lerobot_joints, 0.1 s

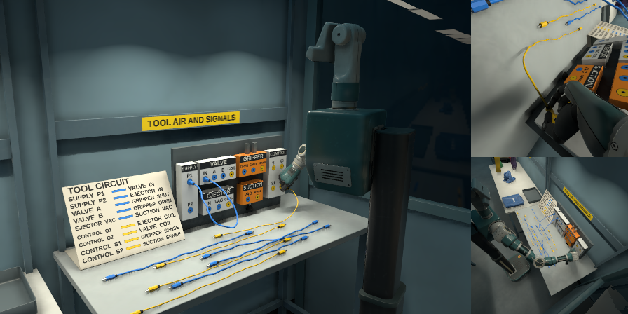R joints 27 56 -10 50 82 -66 -127, 545 -593 108, 47 -40 -79, 22 92 -33, 3, tips 18 34 106, 18 58 108, 7 45 62, -10 43 55, -22 42 51. Torso joints 853. Base. Camera -340 1050 661, 58 -79 -21, -81 -59 1
{"j1.pos": 27.3, "j2.pos": 56.1, "j3.pos": -10.1, "j4.pos": 50.3, "j5.pos": 82.3, "j6.pos": -66.0, "j7.pos": -126.9, "grip.pos": 3, "thumb_x.pos": 17.6, "thumb_y.pos": 33.8, "thumb_z.pos": 106.2, "index_x.pos": 18.4, "index_y.pos": 58.4, "index_z.pos": 107.8, "middle_x.pos": 6.5, "middle_y.pos": 45.1, "middle_z.pos": 62.5, "ring_x.pos": -10.0, "ring_y.pos": 43.2, "ring_z.pos": 54.9, "little_x.pos": -22.5, "little_y.pos": 42.4, "little_z.pos": 50.6, "t1.pos": 852.9, "forward.pos": 0.0, "left.pos": 0.0, "turn_left.pos": 0.0}

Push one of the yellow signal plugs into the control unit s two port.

{"j1.pos": 29.2, "j2.pos": 55.4, "j3.pos": -10.5, "j4.pos": 48.4, "j5.pos": 82.0, "j6.pos": -66.1, "j7.pos": -128.6, "grip.pos": 0, "thumb_x.pos": 18.5, "thumb_y.pos": 43.2, "thumb_z.pos": 101.5, "index_x.pos": 20.2, "index_y.pos": 48.5, "index_z.pos": 102.3, "middle_x.pos": 6.5, "middle_y.pos": 45.1, "middle_z.pos": 62.6, "ring_x.pos": -10.1, "ring_y.pos": 43.3, "ring_z.pos": 54.7, "little_x.pos": -21.7, "little_y.pos": 42.4, "little_z.pos": 50.1, "t1.pos": 852.9, "forward.pos": -0.1, "left.pos": 0.0, "turn_left.pos": 0.0}
